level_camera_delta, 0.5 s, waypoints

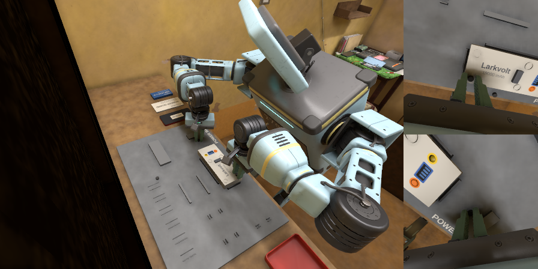R 19 638 662, 1 100 1, -100 1 -1, 11. L 158 614 471, 0 100 0, -51 0 86, 16. Base. Camera 1483, 3 68 73, 100 -5 0

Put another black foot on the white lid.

R500498500500500500489 L449480498503468501504 B500500500
